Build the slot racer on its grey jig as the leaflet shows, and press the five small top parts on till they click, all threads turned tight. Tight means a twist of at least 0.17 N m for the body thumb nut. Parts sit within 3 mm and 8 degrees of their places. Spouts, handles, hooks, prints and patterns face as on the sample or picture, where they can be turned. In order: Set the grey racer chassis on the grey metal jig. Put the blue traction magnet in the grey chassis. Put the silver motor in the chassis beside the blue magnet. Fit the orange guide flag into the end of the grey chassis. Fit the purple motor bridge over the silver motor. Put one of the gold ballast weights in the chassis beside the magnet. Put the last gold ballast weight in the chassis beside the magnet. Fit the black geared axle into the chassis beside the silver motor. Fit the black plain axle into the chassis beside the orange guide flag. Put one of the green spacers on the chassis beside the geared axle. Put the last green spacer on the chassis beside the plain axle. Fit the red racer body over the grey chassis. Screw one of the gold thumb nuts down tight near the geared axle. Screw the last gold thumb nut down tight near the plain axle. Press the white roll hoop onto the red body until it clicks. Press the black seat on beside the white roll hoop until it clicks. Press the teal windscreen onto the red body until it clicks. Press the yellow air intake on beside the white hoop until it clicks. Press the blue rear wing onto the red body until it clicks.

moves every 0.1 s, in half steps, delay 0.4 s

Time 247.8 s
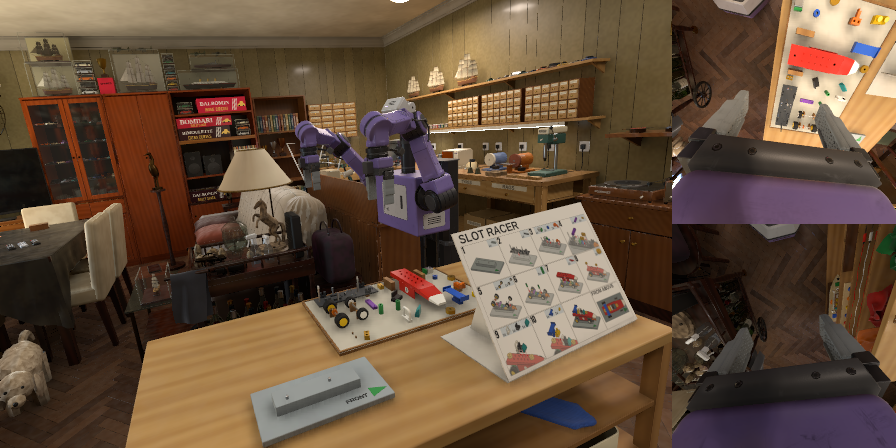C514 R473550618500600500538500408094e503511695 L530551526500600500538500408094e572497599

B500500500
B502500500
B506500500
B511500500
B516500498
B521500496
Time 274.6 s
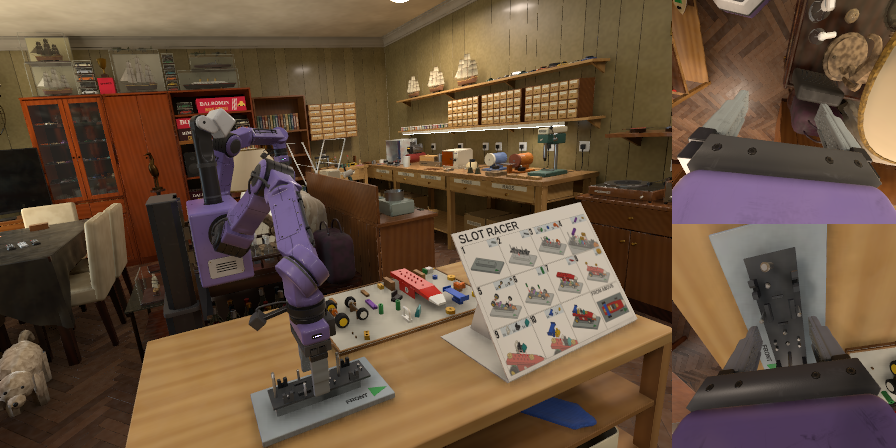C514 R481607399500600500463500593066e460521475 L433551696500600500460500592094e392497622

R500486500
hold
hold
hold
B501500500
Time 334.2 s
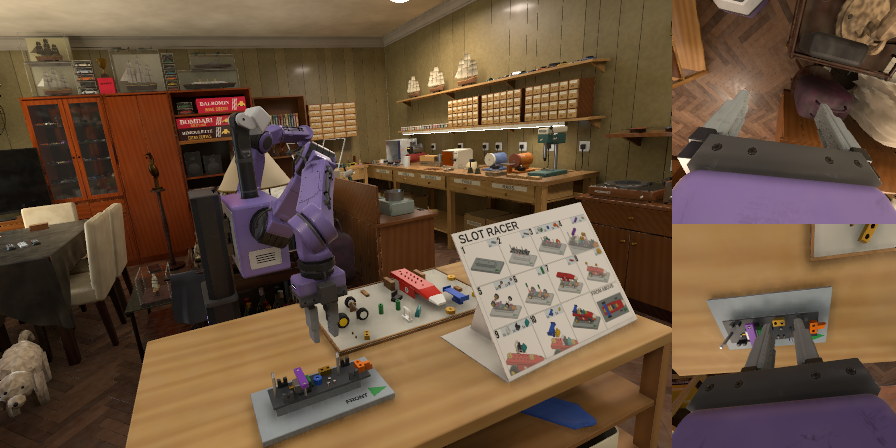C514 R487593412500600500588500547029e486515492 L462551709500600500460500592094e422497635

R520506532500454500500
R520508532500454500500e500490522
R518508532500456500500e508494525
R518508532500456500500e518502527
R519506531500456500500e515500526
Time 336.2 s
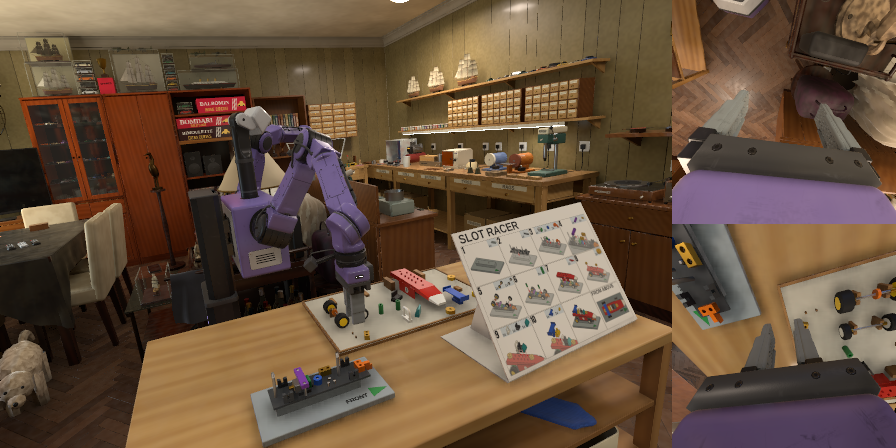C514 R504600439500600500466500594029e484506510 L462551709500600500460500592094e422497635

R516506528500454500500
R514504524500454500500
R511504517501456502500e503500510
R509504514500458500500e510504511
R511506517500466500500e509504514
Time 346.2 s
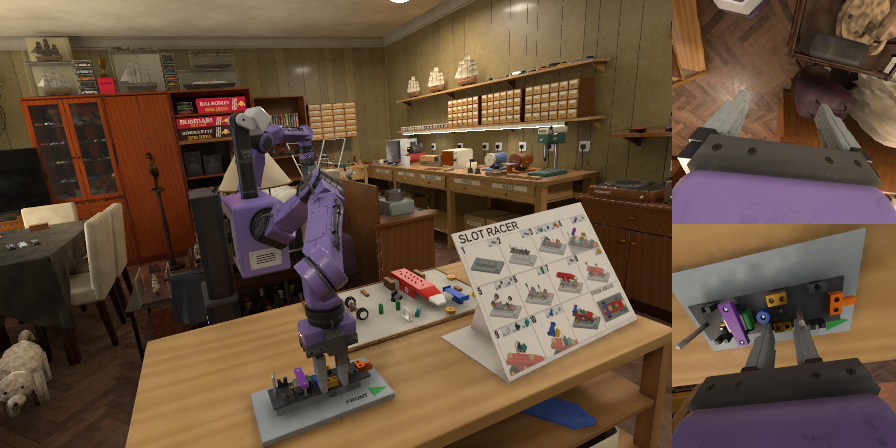C514 R490608396500600500593500537029e489531477 L462551709500600500460500592094e421497635

R505460560e523460560
R508484598e540454592
R511498624
R512506634
R512508634
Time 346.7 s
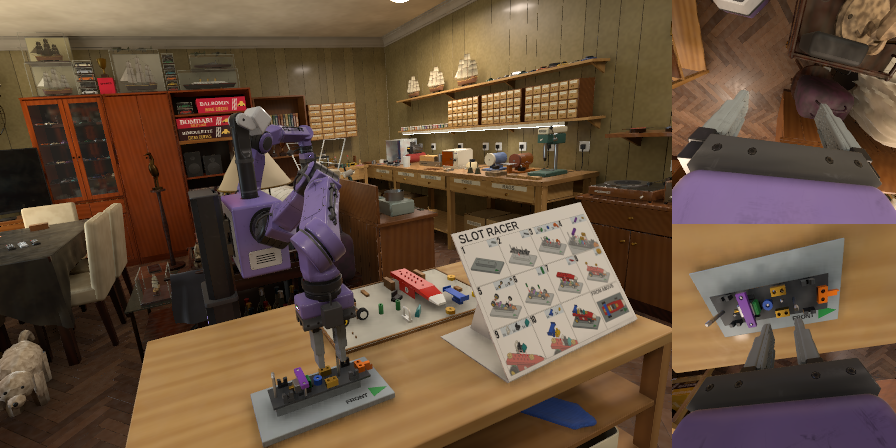C514 R490595397500600500593500537044e487526480 L462551709500600500460500592094e422497635

R511510633e520476619
R511510633e514482620
R511510633e507488619
R510508626e498490614
R509510609503500501500
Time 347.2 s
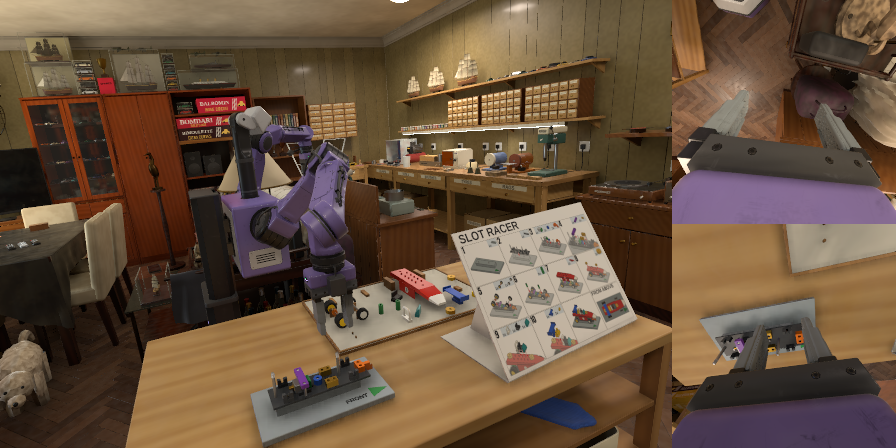C514 R493594423501600499593500537048e495516504 L462551709500600500460500592094e422497635

R506510586
R505516560
R503522538
R501520520
R500512509
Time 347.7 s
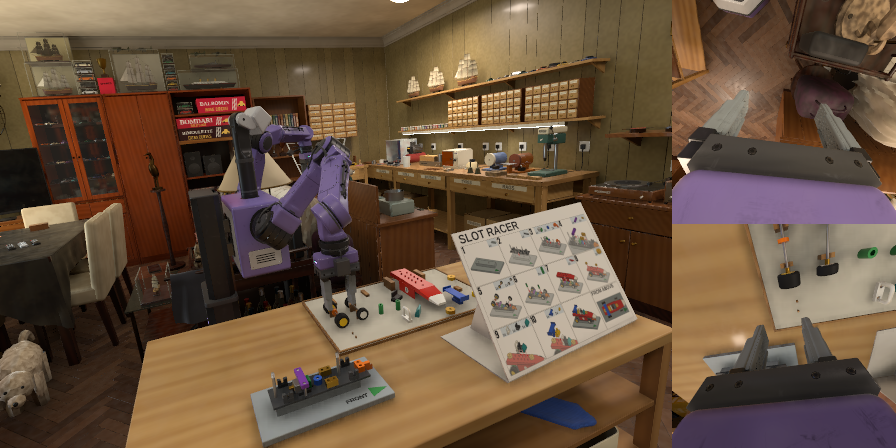C514 R495596451500600499593500537048e496513530 L462551709500600500460500592094e422497635

hold
hold
hold
R497512504
R496526506
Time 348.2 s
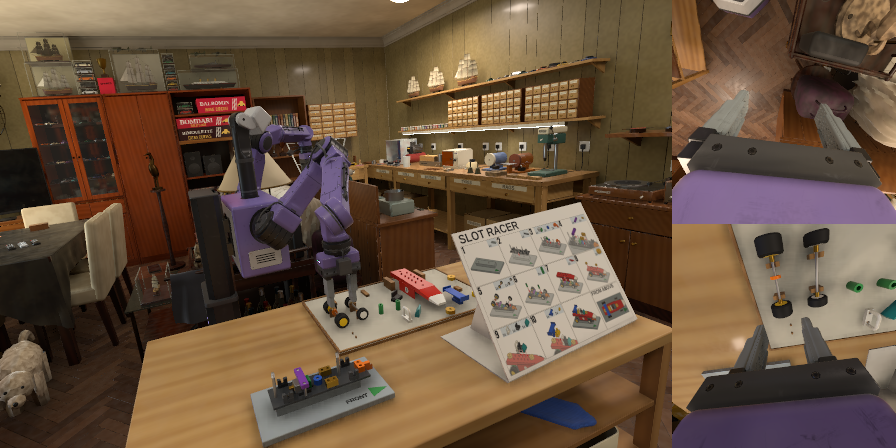C514 R496600460500600500593500537048e495513537 L462551709500600500460500592094e422497635

R495544507e515514495
R495552507
R496554506
R497550504
R498540501
R500528500
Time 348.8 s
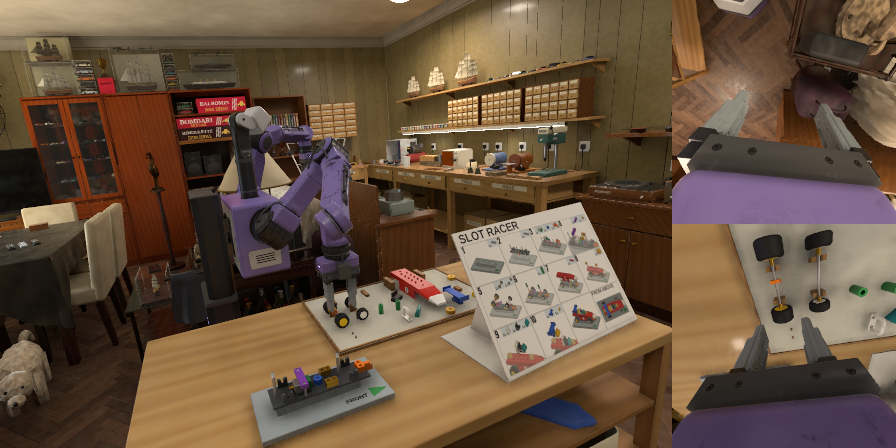C514 R495604460500600500593500537048e496514537 L462551709500600500460500592094e422497635

R500514500
R500506500
hold
R500500500500500500480
hold
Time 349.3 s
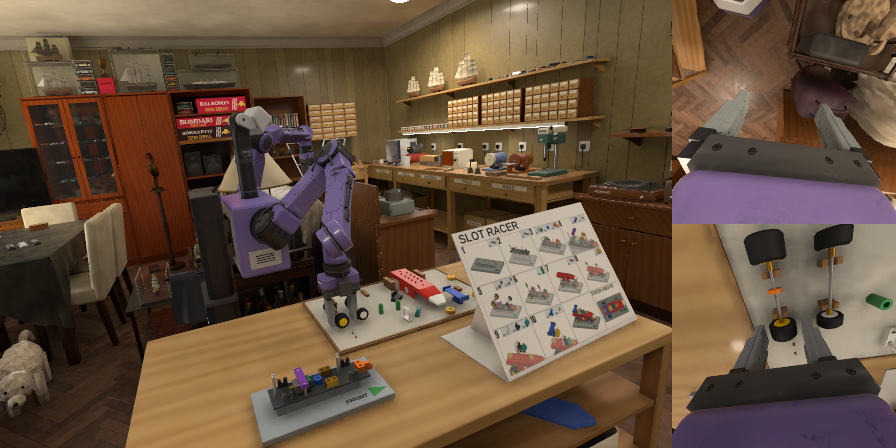C514 R495614461500600500593500537048e499516533 L462551709500600500460500592094e421497635

hold
hold
R500498500
R500488500
R500478500
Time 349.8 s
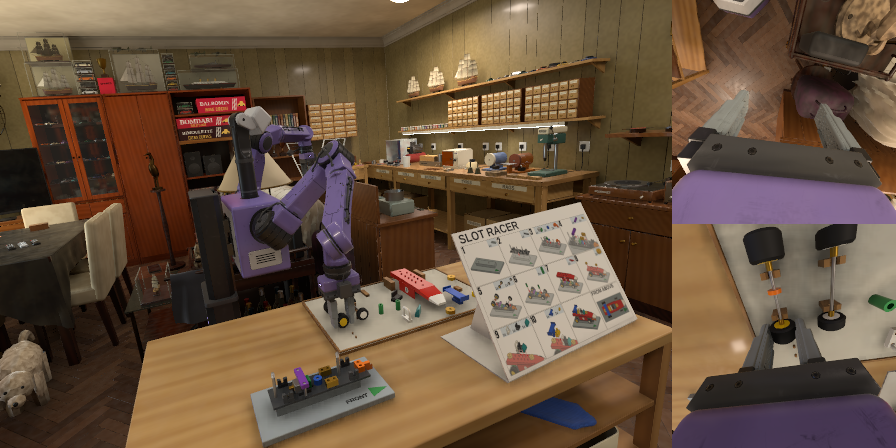C514 R495615461500600500593500537031e499516533 L462551709500600500460500592094e422497635

R498462496e492494515
R494452487e493494508
R487454455
R478466422
R469476395
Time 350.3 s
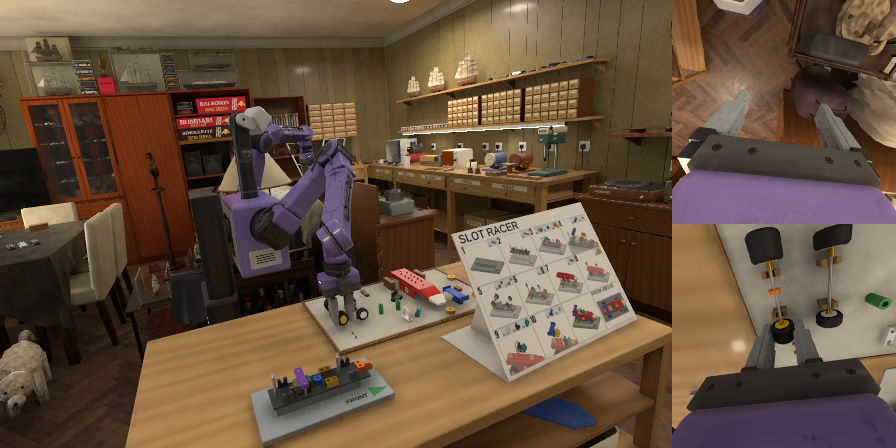C514 R495612461500600500593500537029e499516533 L462551709500600500460500592094e422497635

R466482381e501506393
R465482377e498512390
R465482377e491516389
R463482378e482518391
R463482378e474522392
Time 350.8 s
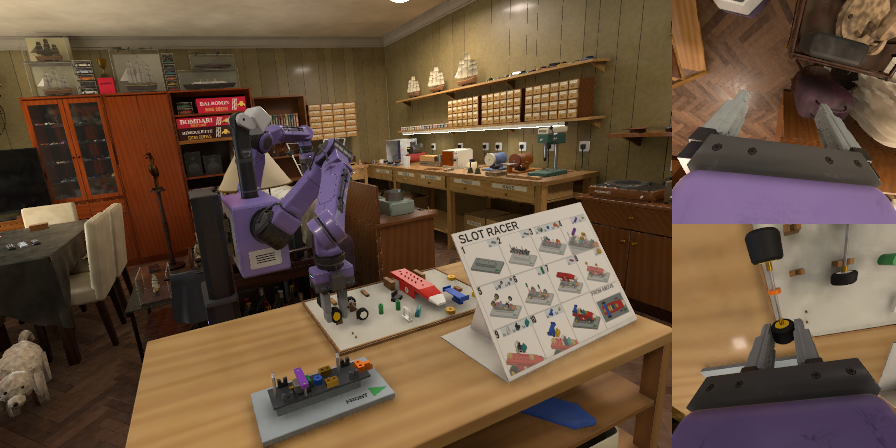C514 R491604447500600501593500537029e498514525 L462551709500600500460500592094e422497635

R463482378e469526395
R465482377e461532397
R465482377e455538398
R466482381e449546400
R471486394e457556412
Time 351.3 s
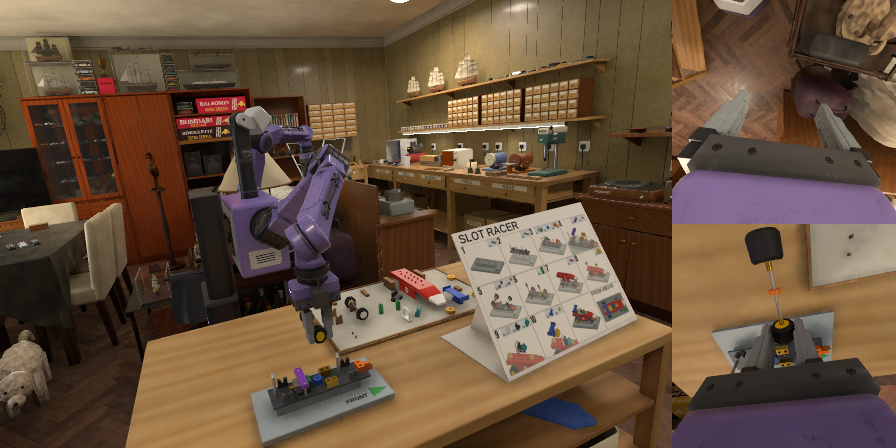C514 R483600419500600501593500537029e495518500 L462551709500600500460500592094e422497635

R474490410e469562426
R482502431e478562442
R488514448e484556454
R492532466e494550470
R495540480e502538481
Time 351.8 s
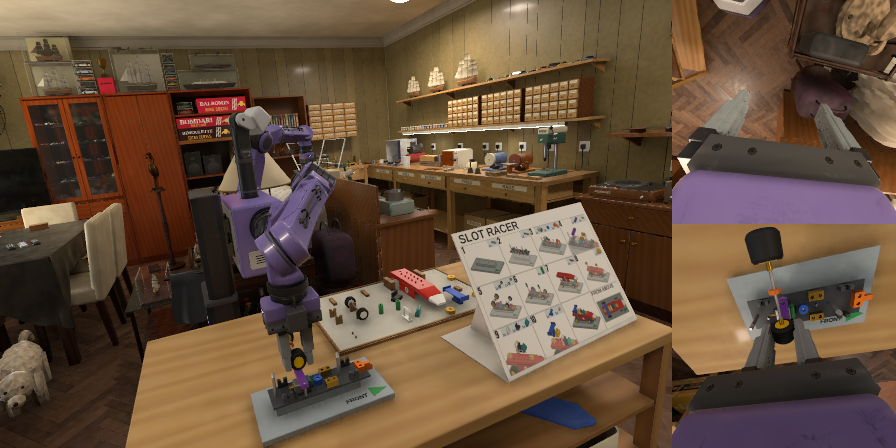C514 R475596393500600501593500537029e485527477 L462551709500600500460500592094e422497635

R497542490
R499534498
R500522500
hold
hold
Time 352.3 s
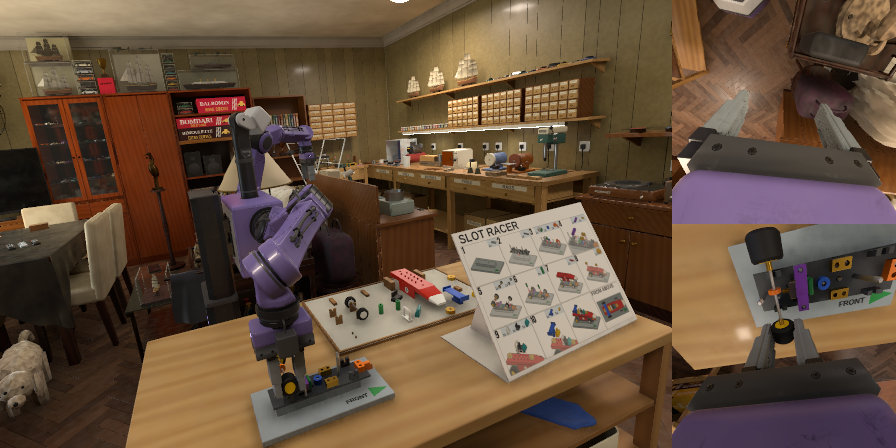C514 R472601384500600501593500537029e481539467 L462551709500600500460500592094e422497635

hold
R500502500505500502500
R502508499512500505500
R501512497517500507500e475544472
R499514498517500507500e474548470
R500514500513500505500e480540477
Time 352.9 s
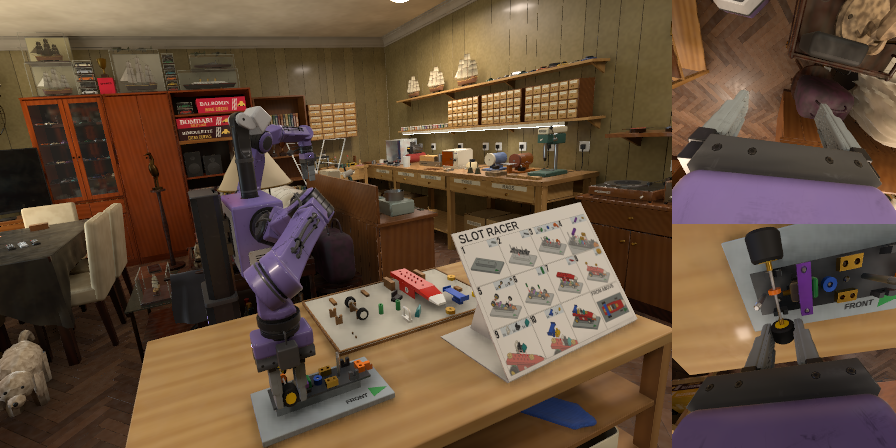C514 R472605384500600500593500537029e482541467 L462551709500600500460500592094e422497635

R501514502510500502500e484530486
R501512502508500503500
R499512503506500504500
R499510503505500502500
R499508503
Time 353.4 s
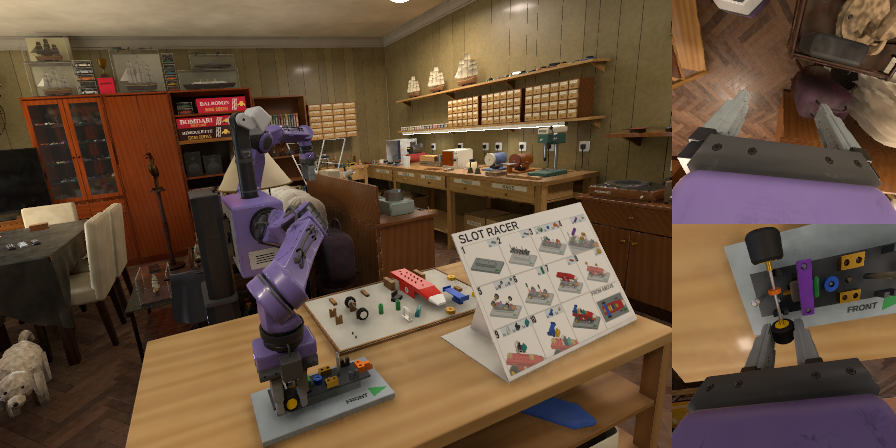C514 R472608383496599511593500537029e477549461 L462551708500600500460500592094e422497635

R499504503503500501500e500510500
R497500504500500500500e509504505
R497498504495500498500e522494509
R498496501489500496500
R500496500486500494500
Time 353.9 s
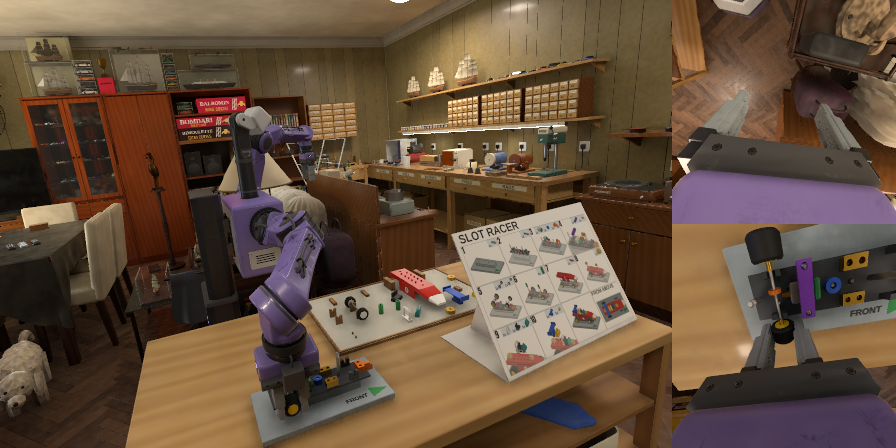C514 R472610384494599516593500537029e475553459 L462551709500600500460500592094e422497635

R501496502483500493500
R502496499483500493500
R502498499484500494500
R500498500489500496500
hold
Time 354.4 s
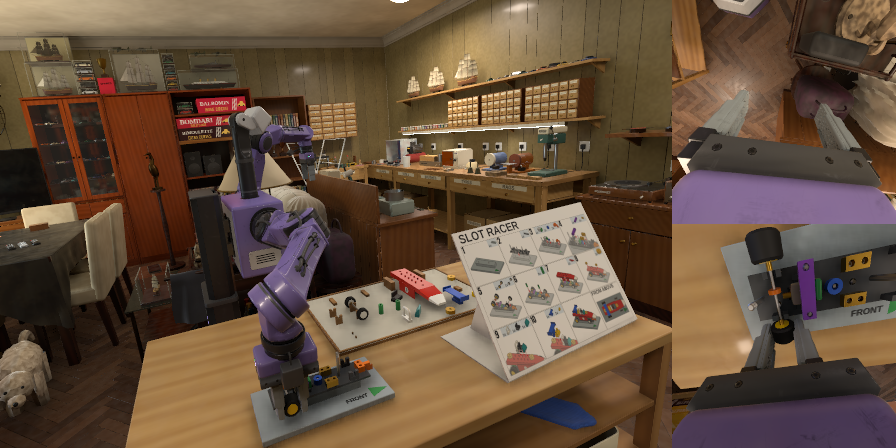C514 R472610384496599511593500537029e479551462 L462551709500600500460500592094e422497635

hold
hold
R500500500500500500517
hold
hold
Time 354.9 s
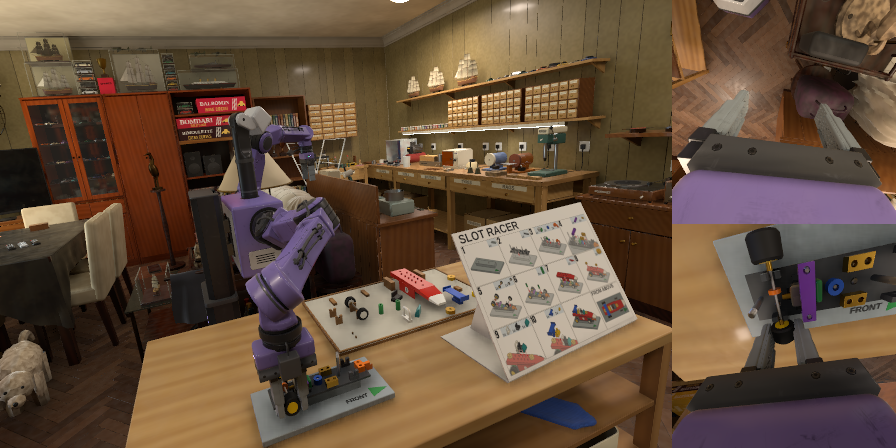C514 R472610384500600500593500537029e485547466 L462551709500600500460500592094e422497635

hold
R500498500
R500488500
R500474500
R501458502
R501446502
R500440500
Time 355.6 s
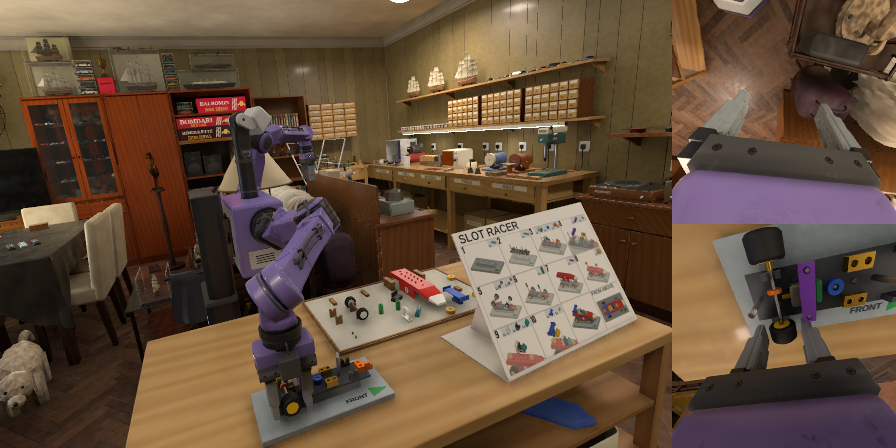C514 R472610384500600500593500537046e485547466 L462551709500600500460500592094e422497635

R500438504500500500497
R510446524
R523458551
R537476580
R547492602
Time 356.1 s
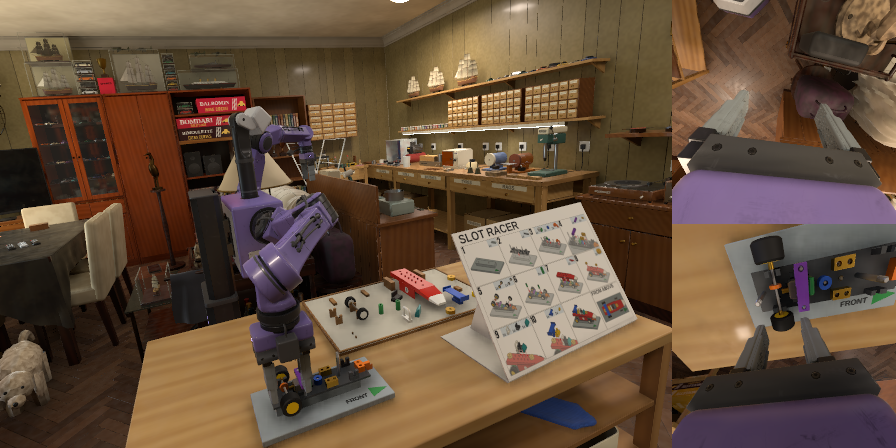C514 R472601384500600500593500537046e484543467 L462551709500600500460500592094e422497635

R551504615
R553510619e570478608
R552510617e560484611
R552510617e552490611
R552508617e539490612
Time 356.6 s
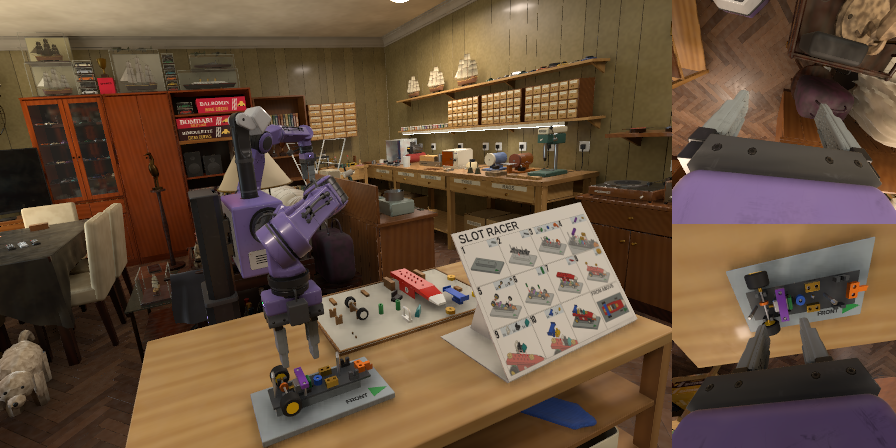C514 R478592396500600499593500537043e493534479 L462551709500600500460500592094e422497635

R551508618e531494614
R550508616e523496616
R550508616e514498616
R552508617e506500617
R551508615e496502615
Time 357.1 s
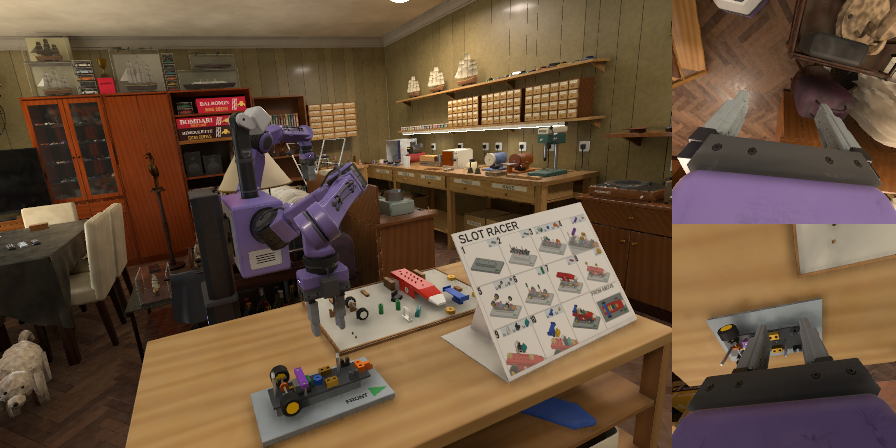C514 R490594422500600499593500537043e507531504 L462551709500600500460500592094e422497635

R548506608e488502608
R543506597e484504595
R535506576
R526510558
R518516538
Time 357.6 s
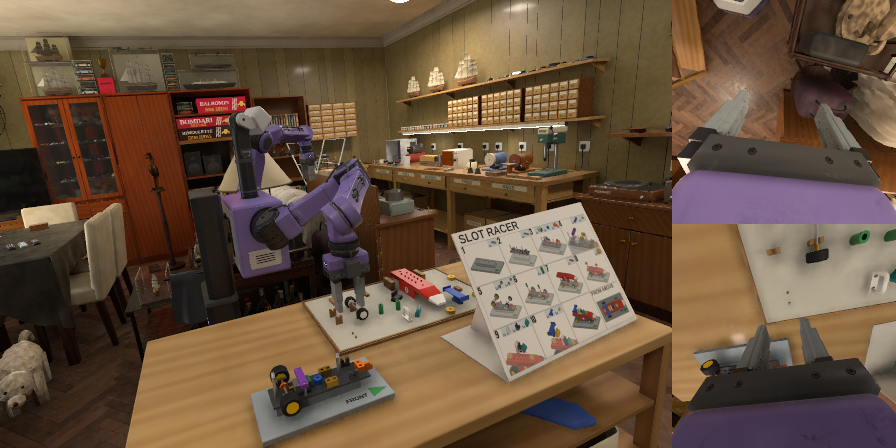C514 R502596448500600499593500537043e510530531 L462551709500600500460500592094e422497635

R511520523
R505516511
hold
hold
hold
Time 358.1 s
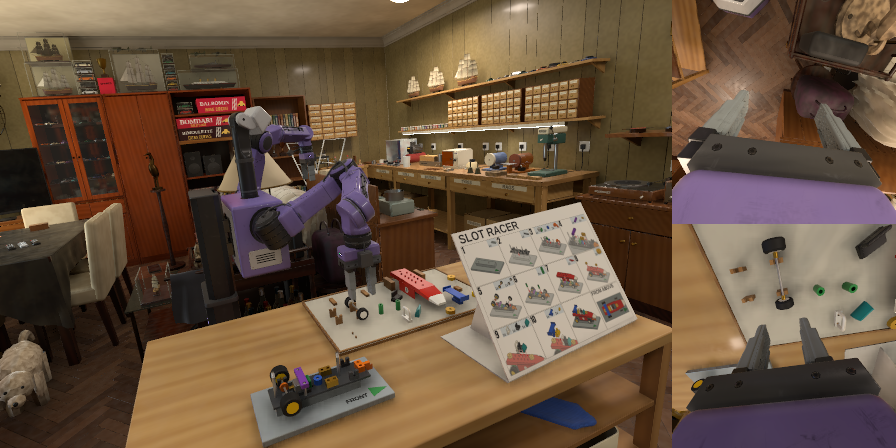C514 R509598464500600500593500537043e507532548 L462551709500600500460500592094e422497635

R497512504
R495524507
R493540508e509522505
R493550508e512526503
R495552504e513526498
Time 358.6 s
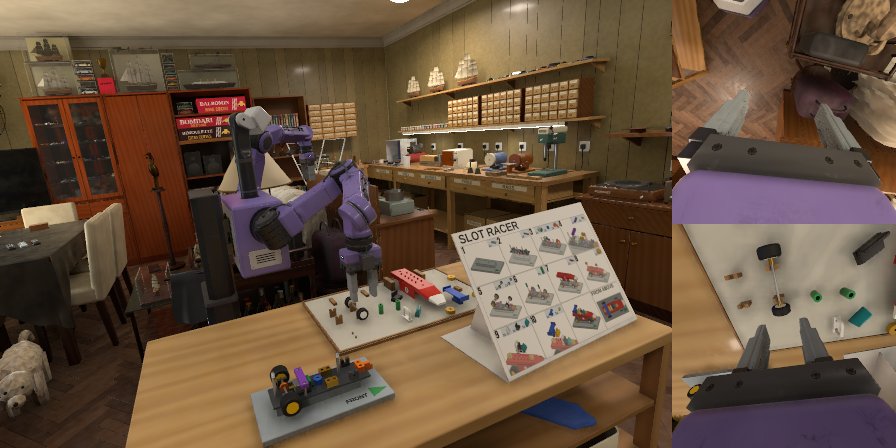C514 R510600466500600500593500537043e507532549 L462551709500600500460500592094e422497635

R497550504e511520495
R498538501e509516496
R500526500
R500514500
R500506500
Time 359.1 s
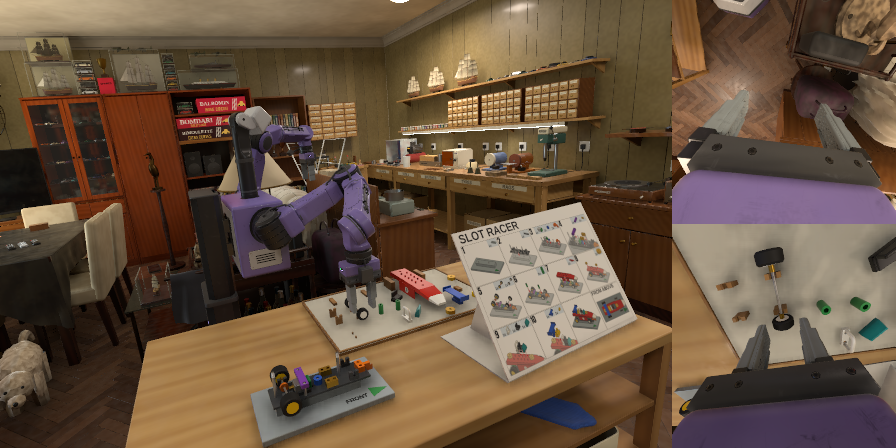C514 R508610467500600500593500537043e509536549 L462551709500600500460500592094e422497635

hold
R500500500500500500482
hold
hold
hold
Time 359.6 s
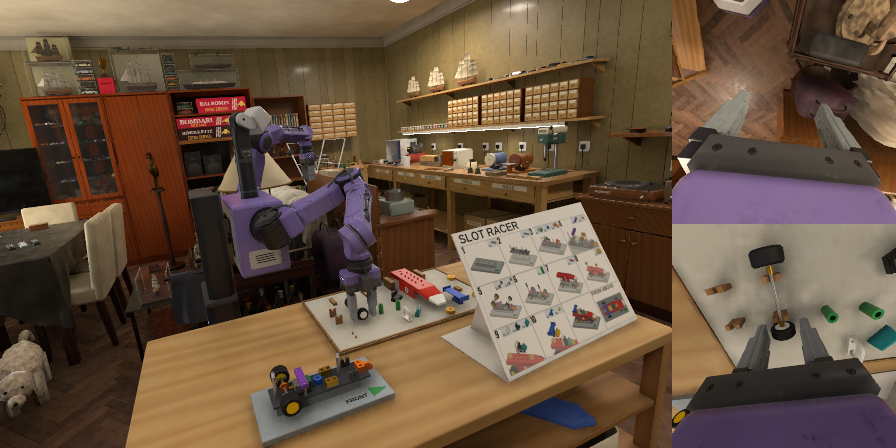C514 R508615467500600500593500537043e510538549 L462551709500600500460500592094e422497635

R500498500500500500497
R500488500
R500476500
R499458498
R499444494e489480501
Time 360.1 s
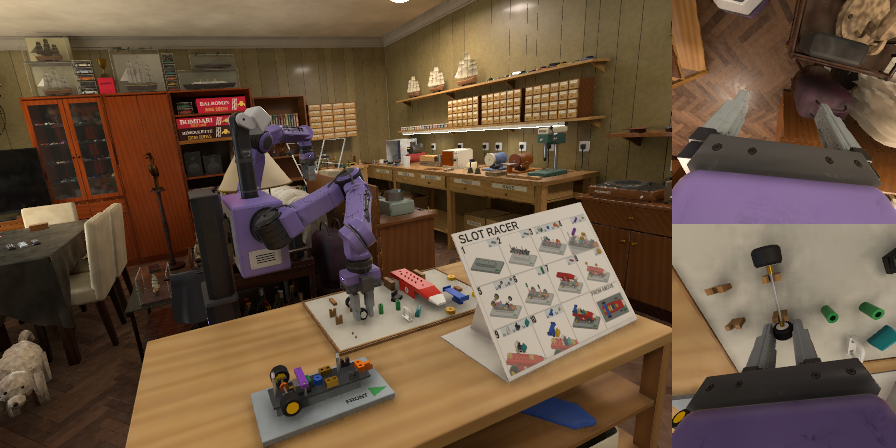C514 R508615467500600500593500537026e510538549 L462551709500600500460500592094e422497635

R497438466e499478474
R494444434e509480440
R490458401e517482403
R489470381e517488383
R488476370e512494374
